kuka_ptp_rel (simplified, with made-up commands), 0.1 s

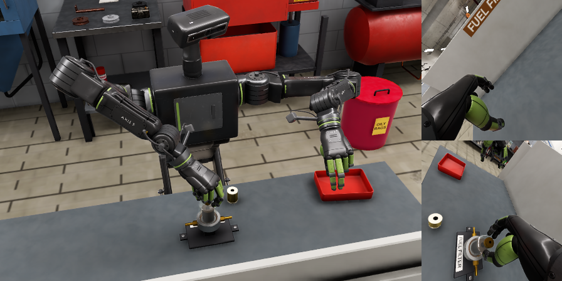R joints 143 27 -138 119 116 -21 16, 415 -41 150, 1 -1 -100, 58 81 0, 34, tips 15 22 124, 24 72 125, 7 71 125, -10 40 66, -21 39 60. L joints 87 81 -68 126 64 -64 35, 473 312 200, 32 7 -94, -93 23 -30, 72, tips 15 -3 124, 24 -90 126, 6 -90 125, -10 -40 66, -21 -39 60. Torso joints 372. Base. Camera 1215 -176 967, -79 15 -60, 21 98 -4

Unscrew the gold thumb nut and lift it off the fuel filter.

R: PTP_REL {A1 2.83, A2 -3.75, A3 -2.81, A4 1.05, A5 -3.33, A6 2.79, A7 9.06}
L: PTP_REL {A1 -0.02, A2 0.01, A3 -0.01, A4 0.06, A5 -0.05, A6 0.00, A7 0.06}
L: GRIP(72.1)
